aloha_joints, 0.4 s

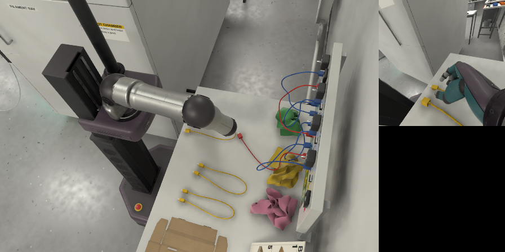R joints 12 78 26 100 10 50 -90, 260 158 41, -69 -13 -71, -19 98 0, 14, tips 15 26 124, 15 68 126, 6 43 74, -10 40 66, -21 39 59. Torso joints 807. Base. Camera 635 -531 1276, -27 45 -85, 94 30 -14
[0.203, 1.361, 0.447, 1.738, 0.179, 0.874, -1.571, 0.15, 0.015, 0.026, 0.124, 0.015, 0.068, 0.126, 0.006, 0.043, 0.074, -0.010, 0.040, 0.066, -0.021, 0.039, 0.059, 0.807, 0.000, 0.000, 0.000]

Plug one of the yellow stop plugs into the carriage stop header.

[0.208, 1.419, 0.433, 1.740, 0.163, 0.824, -1.598, 0.15, 0.015, 0.026, 0.125, 0.015, 0.068, 0.126, 0.006, 0.043, 0.074, -0.010, 0.040, 0.066, -0.021, 0.039, 0.060, 0.807, 0.000, 0.000, 0.000]
